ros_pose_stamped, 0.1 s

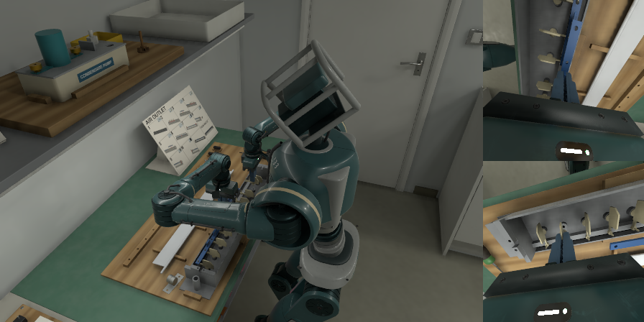R 311 -253 905, 0 0 -100, 0 100 0, 2. L 347 -32 920, 0 0 -100, 100 -1 0, 3. Base. Camera -109 844 1828, 32 -75 -58, -93 -37 -3
right_pose: {position: {x: 0.3112, y: -0.2533, z: 0.9053}, orientation: {x: 0.000, y: 1.000, z: -0.001, w: 0.001}}
right_gripper: {position: 0.0017}
left_pose: {position: {x: 0.3473, y: -0.0318, z: 0.9203}, orientation: {x: 0.710, y: 0.704, z: -0.001, w: 0.001}}
left_gripper: {position: 0.0027}
base: {forward: 0.0000, left: 0.0000, turn_left: 0.000}

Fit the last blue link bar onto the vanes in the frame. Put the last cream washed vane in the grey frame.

right_pose: {position: {x: 0.3112, y: -0.2533, z: 0.8943}, orientation: {x: 0.000, y: 1.000, z: -0.001, w: 0.000}}
right_gripper: {position: 0.0000}
left_pose: {position: {x: 0.3444, y: -0.0351, z: 0.9208}, orientation: {x: 0.710, y: 0.704, z: -0.002, w: 0.001}}
left_gripper: {position: 0.0000}
base: {forward: -0.0001, left: 0.0000, turn_left: 0.000}
